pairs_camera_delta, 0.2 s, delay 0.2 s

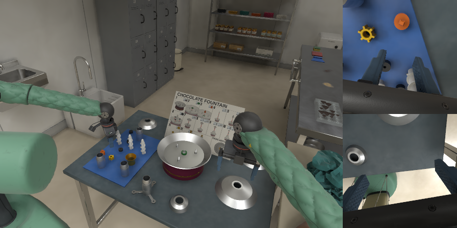R 235 212 821, -3 84 54, 93 22 -29, 110. L -340 159 1251, -3 84 54, -44 -49 75, 45. Base. Camera 885, 3 -84 -54

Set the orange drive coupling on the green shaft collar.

R: position x=+0 y=+0 z=+0 rotation rx=+0.0 ry=+0.0 rz=-0.1 | L: position x=-15 y=+1 z=-12 rotation rx=-0.2 ry=+2.1 rz=+1.4 | base forward=+0 left=+0 turn_left=+0.0
